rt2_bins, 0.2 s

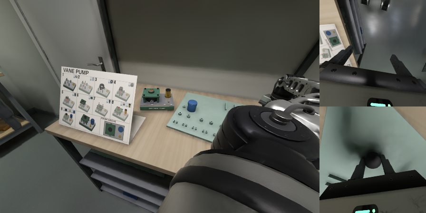R -70 -767 28, 0 0 -100, -85 53 0, 45. L 402 38 288, 0 0 -100, 0 100 0, 110. Base. Head -52 36. Camera 94 -69 436, 50 -64 -59, -79 -62 0

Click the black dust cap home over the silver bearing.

0 130 128 139 128 128 128 174 128 128 128 128 128 128 0 128 128 128 128 128
